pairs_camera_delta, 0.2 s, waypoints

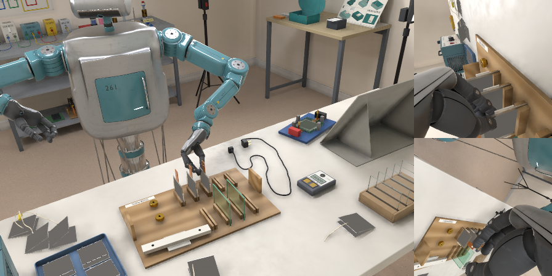R -481 -2 1088, 69 64 -33, 48 -6 88, 22, tips 15 29 125, 24 65 125, 6 66 125. L -24 108 1238, 39 85 -36, 89 -26 36, 0, tips 16 -40 124, 25 -52 126, 7 -53 124. Base. Camera 785, -6 -86 -50

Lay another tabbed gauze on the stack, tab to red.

R: grip=-1 thumb thumb_x=+0 thumb_y=+0 thumb_z=+0 index index_x=+0 index_y=+0 index_z=+0 middle middle_x=+0 middle_y=+0 middle_z=+0 | L: position x=+0 y=-7 z=-4 rotation rx=+0.0 ry=+0.1 rz=-0.1 thumb thumb_x=+1 thumb_y=-11 thumb_z=-4 index index_x=-3 index_y=+7 index_z=-2 middle middle_x=+0 middle_y=+3 middle_z=-1 | base forward=+0 left=+0 turn_left=+0.0
